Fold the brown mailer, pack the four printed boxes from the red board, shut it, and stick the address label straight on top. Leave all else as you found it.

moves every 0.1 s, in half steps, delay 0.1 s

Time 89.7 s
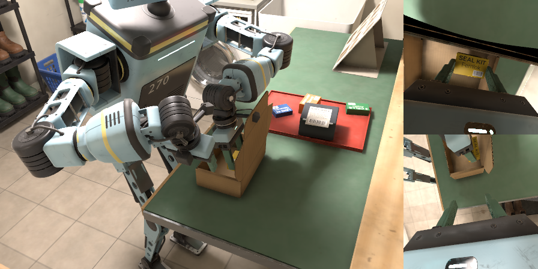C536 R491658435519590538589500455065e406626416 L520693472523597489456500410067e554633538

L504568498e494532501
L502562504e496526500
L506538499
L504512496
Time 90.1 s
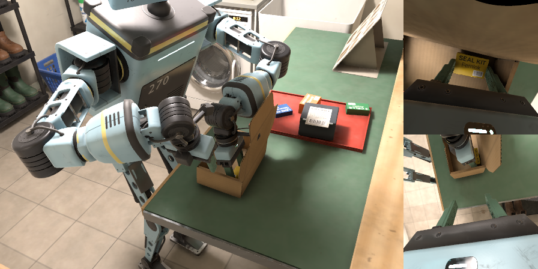C536 R492658435519590538589500455065e406627416 L521705471523597489456500410067e553639538

hold
hold
hold
L500504500502500500510
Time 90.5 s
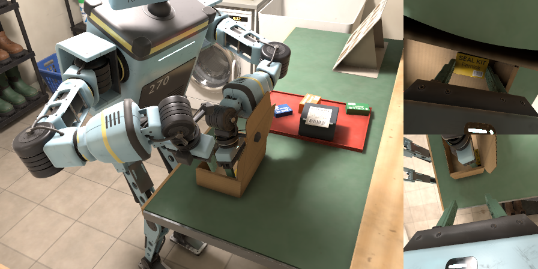C536 R491658435519590538589500455065e406626416 L521705471524596488456500410070e553639538

L500504500502500500508
L500492500
L498452502
L495414507
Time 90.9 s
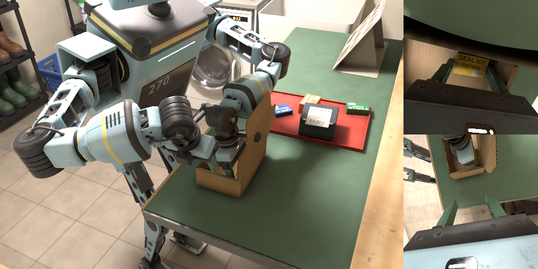C536 R491658435519590538589500455065e406626416 L520698471524597489456500410075e554637538

L498410530500504500500e524450517
L503428557500506500505e538456535
L510458582500508500500e548474554
L518486601502512500508e552492569
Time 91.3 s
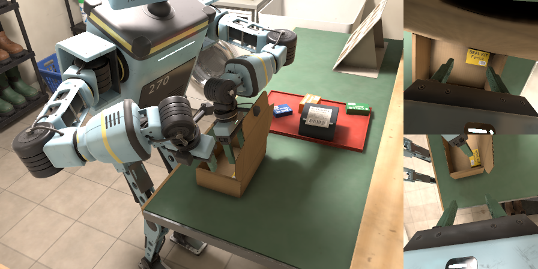C536 R491658435519590538589500455065e406626416 L521685486523596487451500413084e561628545

L522496607508512503500e552496575
L521498609515512506503e544496574
L522496607521512509500e539496575
L522496607523512511504e537496579
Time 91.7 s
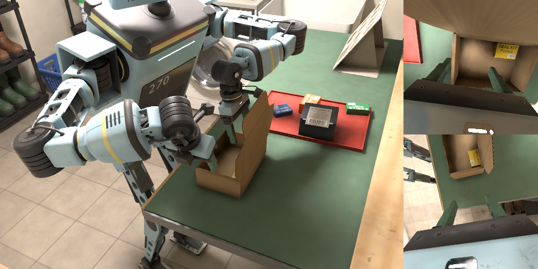C536 R491658435519590538589500455065e406626416 L526684506519598494444505417086e571627562

L521498609521512513500e534498587
L521496609520512514503
L521494611518512518500
L521496609516512522503
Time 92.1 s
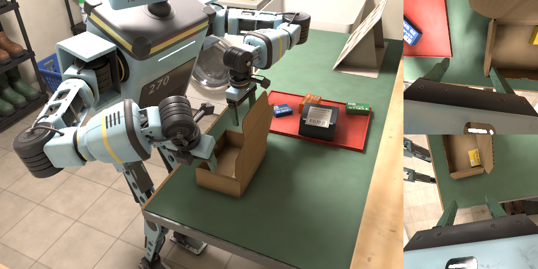C536 R491658435519590538589500455065e406626416 L530683530508599506436510424093e578627583

L526498606513512526500
L534498601509512527500
L559498581494516519500
L582498556477522511500
